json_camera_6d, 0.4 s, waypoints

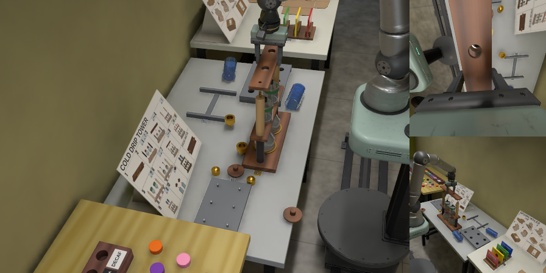R 215 -255 1512, 8 73 67, -95 -15 28, 61. Camera 1217, -8 -74 -67
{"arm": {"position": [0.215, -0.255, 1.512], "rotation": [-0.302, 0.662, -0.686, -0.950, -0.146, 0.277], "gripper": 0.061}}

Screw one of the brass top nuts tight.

{"arm": {"position": [0.215, -0.249, 1.516], "rotation": [-0.300, 0.661, -0.688, -0.950, -0.144, 0.276], "gripper": 0.051}}
